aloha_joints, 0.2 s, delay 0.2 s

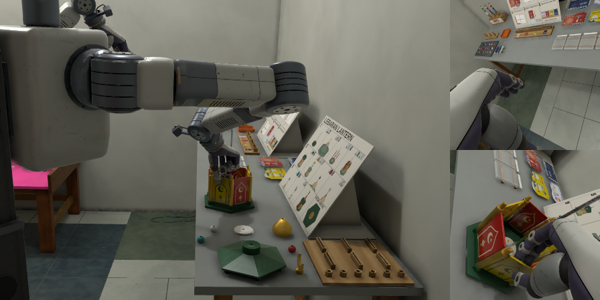R joints 89 33 -116 112 34 -63 89, 542 -92 92, 7 -8 -99, 98 19 5, 13, tips 15 33 125, 24 61 125, 6 61 125, -10 40 66, -22 40 59. L joints 63 64 -23 112 70 -103 31, 503 368 404, 0 0 -100, -100 0 0, 96, tips 15 12 123, 21 -106 124, 4 -106 125, -13 -107 122, -28 -104 102. Torso joints 698. Base. Camera -420 -868 528, 75 60 -27, 63 -77 4
[1.107, 1.119, -0.405, 1.959, 1.227, -1.806, 0.540, 1.00, 0.015, 0.012, 0.123, 0.021, -0.106, 0.124, 0.004, -0.106, 0.125, -0.013, -0.107, 0.122, -0.028, -0.104, 0.102, 1.552, 0.577, -2.024, 1.949, 0.589, -1.106, 1.549, 0.14, 0.015, 0.033, 0.125, 0.024, 0.061, 0.125, 0.006, 0.061, 0.125, -0.010, 0.040, 0.066, -0.022, 0.040, 0.059, 0.698, 0.000, 0.000, 0.000]

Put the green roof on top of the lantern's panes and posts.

[1.122, 1.112, -0.407, 1.954, 1.228, -1.818, 0.539, 1.00, 0.015, 0.012, 0.123, 0.021, -0.106, 0.124, 0.004, -0.106, 0.125, -0.013, -0.107, 0.122, -0.028, -0.104, 0.102, 1.639, 0.594, -2.016, 2.009, 0.672, -1.139, 1.539, 0.14, 0.015, 0.032, 0.125, 0.024, 0.062, 0.126, 0.006, 0.060, 0.125, -0.010, 0.040, 0.066, -0.021, 0.039, 0.059, 0.694, 0.000, 0.000, 0.000]
